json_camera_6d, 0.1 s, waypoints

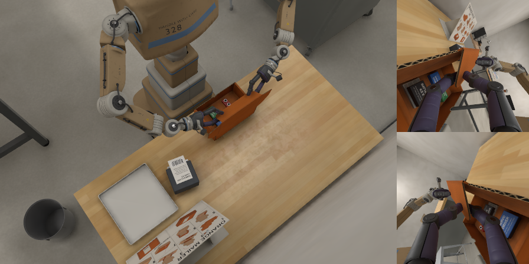R 98 -77 1531, 89 -26 36, -6 74 67, 0, tips 0 -7 145, 0 7 146. L 230 -170 1569, -59 80 -7, -43 -39 -82, 0, tips 0 6 144, 0 -7 147. Base. Camera 1613, 3 -35 -94
{"right": {"position": [0.098, -0.077, 1.531], "rotation": [0.447, 0.623, -0.642, -0.058, 0.736, 0.675], "gripper": 0.000, "thumb": [0.000, -0.007, 0.145], "index": [0.000, 0.007, 0.146]}, "left": {"position": [0.230, -0.170, 1.569], "rotation": [0.682, 0.458, -0.571, -0.426, -0.386, -0.818], "gripper": 0.000, "thumb": [0.000, 0.006, 0.144], "index": [0.000, -0.007, 0.147]}, "base": [0.000, 0.000, 0.000]}

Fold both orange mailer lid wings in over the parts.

{"right": {"position": [0.094, -0.082, 1.525], "rotation": [0.438, 0.719, -0.539, -0.127, 0.644, 0.755], "gripper": 0.001, "thumb": [0.000, 0.012, 0.134], "index": [0.000, -0.022, 0.127]}, "left": {"position": [0.228, -0.178, 1.564], "rotation": [0.730, 0.507, -0.458, -0.335, -0.319, -0.887], "gripper": 0.001, "thumb": [0.000, -0.011, 0.135], "index": [0.000, 0.022, 0.127]}, "base": [0.000, 0.000, 0.000]}
